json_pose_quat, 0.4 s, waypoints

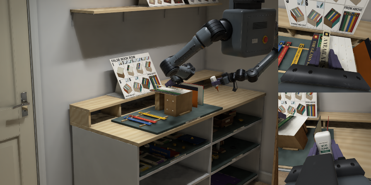R 422 -210 208, 89 26 -37, 33 -93 16, 43. L 560 112 213, 76 18 -63, 17 -98 -7, 30. Base. Camera -1673 2153 911, 76 -60 -24, -62 -78 0
{"right": {"position": [0.422, -0.210, 0.208], "rotation": [0.029, -0.807, -0.187, -0.559], "gripper": 0.043}, "left": {"position": [0.560, 0.112, 0.213], "rotation": [0.068, -0.899, -0.065, -0.427], "gripper": 0.030}, "base": [0.000, 0.000, 0.000]}

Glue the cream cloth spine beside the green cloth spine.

{"right": {"rotation": [0.030, -0.807, -0.187, -0.560], "gripper": 0.040}, "left": {"position": [0.563, 0.096, 0.193], "rotation": [0.067, -0.900, -0.064, -0.427], "gripper": 0.027}}
